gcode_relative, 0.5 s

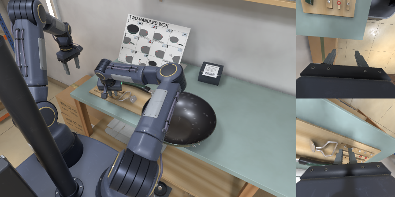R 452 202 42, 32 18 -93, -50 87 0, 17. L 446 468 103, -1 0 -100, -100 1 1, 61. Base. Camera -153 -374 746, 63 38 -67, 52 -85 0

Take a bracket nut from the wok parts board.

T1 G91 G1 X-0.6 Y-0.8 Z-7.8
